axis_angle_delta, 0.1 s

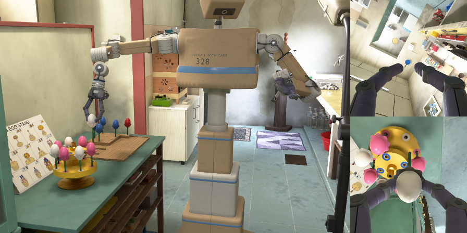R 432 -528 305, 33 -8 -94, 26 96 1, 33, tips 0 -25 146, 0 25 147. L 518 327 467, 99 4 -14, -10 85 -52, 16, tips 0 16 146, 0 -16 147. Base. Camera 1915 233 691, -95 -23 -23, -24 97 -1

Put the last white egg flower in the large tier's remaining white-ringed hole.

right position: -0.1 -0.3 -1.0; rotation: 0.02 0.02 -1.00 2.0; gripper: 1.8; thumb: 0.0 0.7 -0.2; index: 0.0 -1.0 -0.3
left position: -0.1 0.0 0.0; rotation: 0.52 -0.85 0.07 0.1; thumb: 0.0 0.0 0.0; index: 0.0 0.0 0.0
base: 0.0 0.0 0.0
